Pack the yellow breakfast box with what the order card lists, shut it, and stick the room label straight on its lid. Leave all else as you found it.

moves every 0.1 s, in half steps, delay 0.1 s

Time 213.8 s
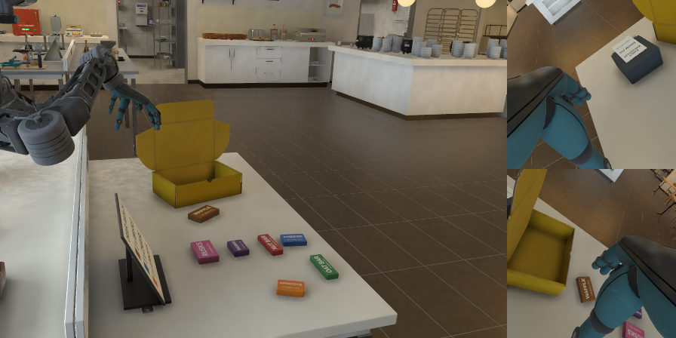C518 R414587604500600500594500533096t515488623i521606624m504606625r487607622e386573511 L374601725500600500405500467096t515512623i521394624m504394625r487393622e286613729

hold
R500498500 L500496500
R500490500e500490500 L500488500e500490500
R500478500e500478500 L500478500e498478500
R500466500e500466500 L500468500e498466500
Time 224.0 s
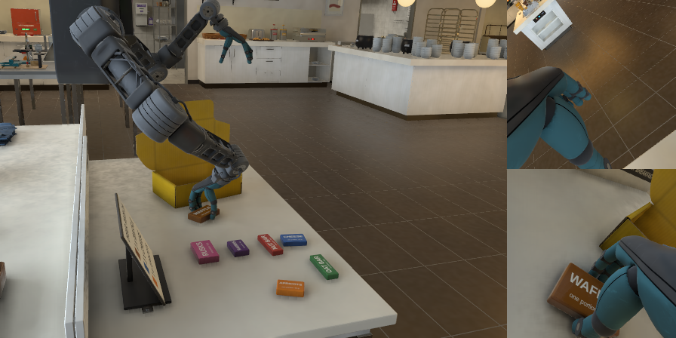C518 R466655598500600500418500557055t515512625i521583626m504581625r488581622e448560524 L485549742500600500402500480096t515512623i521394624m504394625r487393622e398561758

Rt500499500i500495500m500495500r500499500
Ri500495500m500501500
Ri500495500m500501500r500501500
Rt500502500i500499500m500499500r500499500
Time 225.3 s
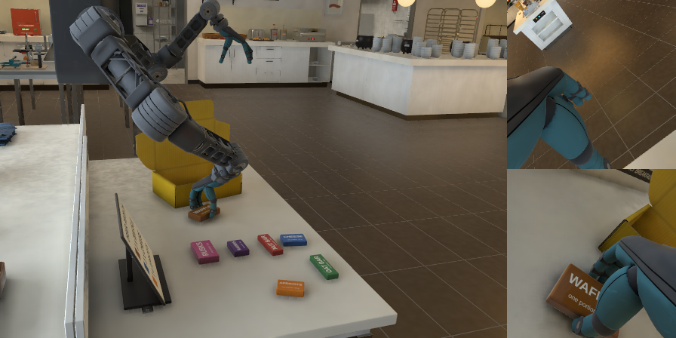C518 R466650599500600499418501557051t516512625i521578625m504578625r488578621e448558522 L485549742500600500402500480096t515512623i521394624m504394625r487393622e398561758

R492422527500514498500
R487416540499520496500
R480420563501526496500
R472430580503528497500
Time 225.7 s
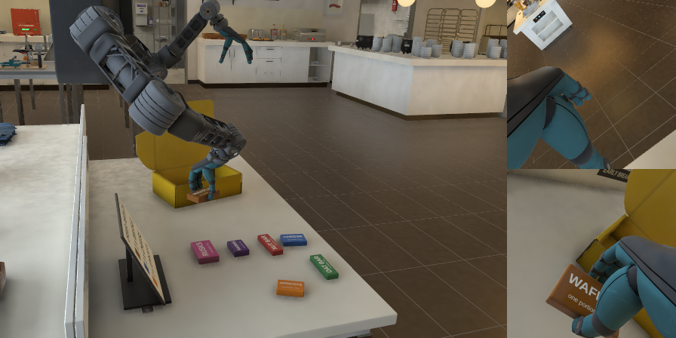C518 R463633607503600499427503568051t516512625i521578625m504578625r488578621e448553518 L485549742500600500402500480096t515512623i521394624m504394625r487393622e398561758

R463450592504526499500e516506520
R455470599504520501500e523520536
R450490602503516503500e523534554
R449506599501512504500e522542565
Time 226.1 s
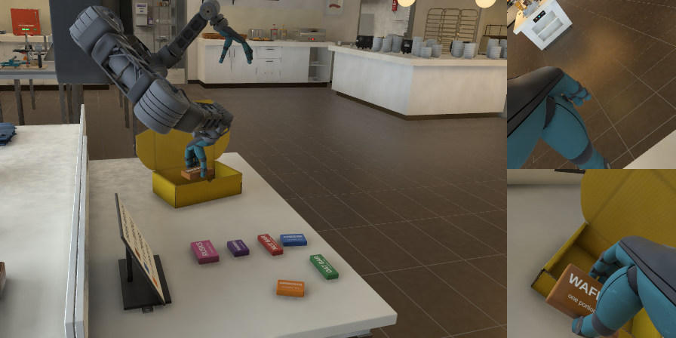C518 R454626627503600501438501579051t516512625i521578625m504578625r488578621e452557525 L485549742500600500402500480096t515512623i521394624m504394625r487393622e398561758

R454526586499508504500
R465544566499504504500
R477562540
R488574518
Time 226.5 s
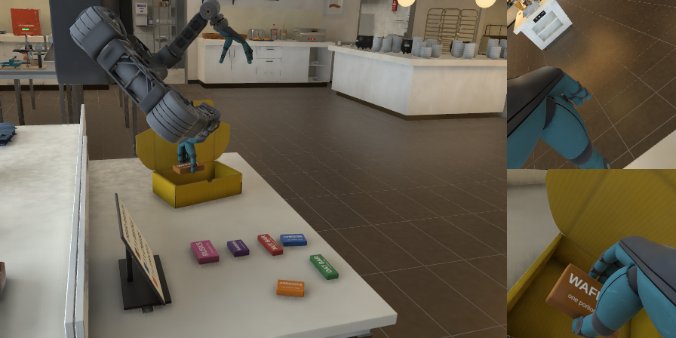C518 R447632641500600500441500581051t516512625i521578625m504578625r488578621e454566538 L485549742500600500402500480096t515512623i521394624m504394625r487393622e398561758

R495578505500500500500
R500572500
R500560500
R500546500t499509499i500495499m500497499r500499500
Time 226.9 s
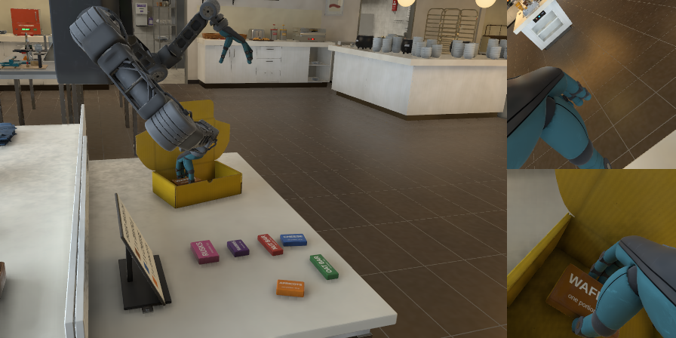C518 R446648643500600500441500581051t516512625i521578625m504578625r488578621e451572542 L485549742500600500402500480096t515512623i521394624m504394625r487393622e398561758

R500530500t500503500i500498500m500499500r500499500
R502516500t500499500i500501500m500501500r500501500
R502506498t500497500i500503500m500503500r500503500
Rt500496500i500505500m500505500r500506500
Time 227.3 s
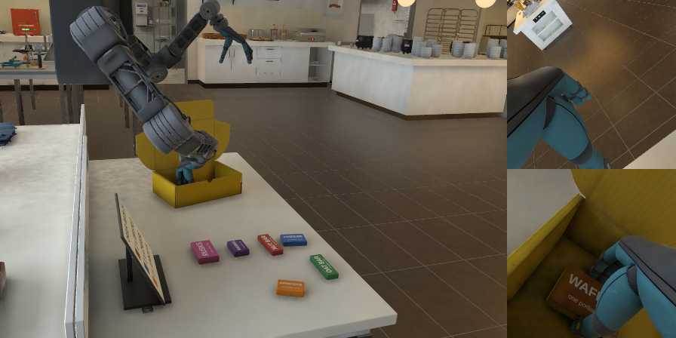C518 R446654643500600500441500581054t516510625i521579625m504579625r488579621e450573543 L485549742500600500402500480096t515512623i521394624m504394625r487393622e398561758

Rt500491500i500512500m500510500r500510500
Rt500495500i500510500r500509500
Ri500506500
R500498500i499500500
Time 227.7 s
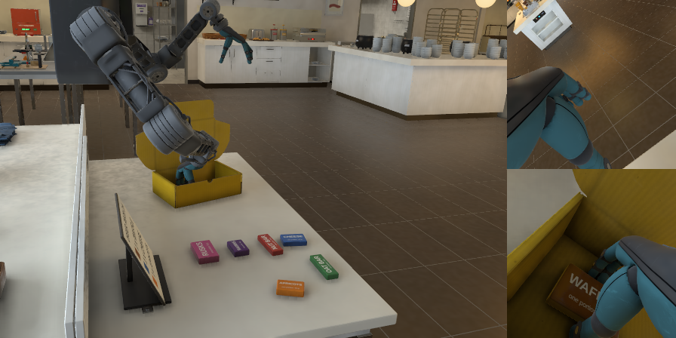C518 R446654643500600500441500581071t516503625i521590625m504589625r487589621e450573543 L485549742500600500402500480096t515512623i521394624m504394625r487393622e398561758

R500488500i500499500
R500474500i500499500
R500454500
R500436500
